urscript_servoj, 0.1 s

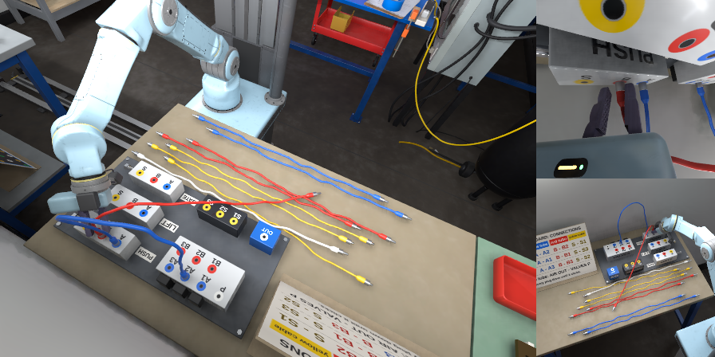R joints -2 39 4 81 26 37 -70, 741 117 77, 50 38 -78, -62 78 -2, 21. Torso joints 412. Camera 833 500 665, -54 -17 -82, -43 90 9
servoj([-0.0328, 0.6862, 0.0688, 1.4062, 0.4565, 0.6377, -1.2231])
rq_move(181)
set_torso([0.412])

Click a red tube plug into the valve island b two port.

servoj([-0.0291, 0.6753, 0.0710, 1.4190, 0.4572, 0.6370, -1.2256])
rq_move(160)
